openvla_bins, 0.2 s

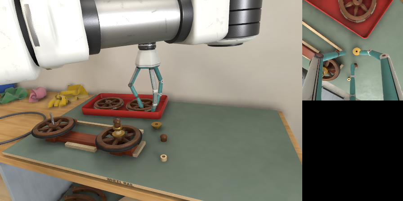R -4 17 748, 5 93 38, 98 4 -21, 51, tips 0 -32 200, 28 16 200, -27 16 199. Base. Camera 415, -6 -92 -38

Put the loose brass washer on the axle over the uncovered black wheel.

138 147 137 128 128 128 76 128 128 128 128 128 128 128 128 128 128 128 128
